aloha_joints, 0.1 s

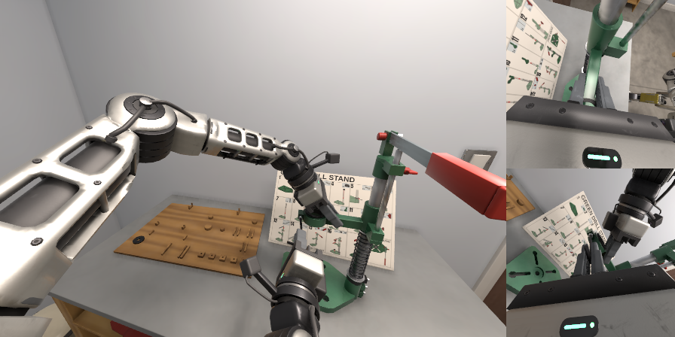R joints 17 -4 -59 117 -58 -69 155, 445 54 235, 100 9 2, 0 -27 96, 4. L joints 119 17 -129 76 -16 44 -63, 537 -21 243, 7 -67 -74, -100 -9 -1, 20. Torso joints 416. Base. Head 22 20. Camera 126 36 510, 87 36 -34, 38 -92 0
[2.073, 0.298, -2.250, 1.324, -0.272, 0.777, -1.105, 0.18, 0.296, -0.067, -1.037, 2.039, -1.015, -1.198, 2.705, 0.04, 0.416, 0.000, 0.000, 0.000, 0.391, 0.351]

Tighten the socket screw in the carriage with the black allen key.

[2.072, 0.295, -2.250, 1.318, -0.272, 0.785, -1.105, 0.00, 0.348, -0.037, -1.080, 2.049, -0.983, -1.262, 2.430, 0.00, 0.416, 0.000, 0.000, 0.000, 0.391, 0.351]
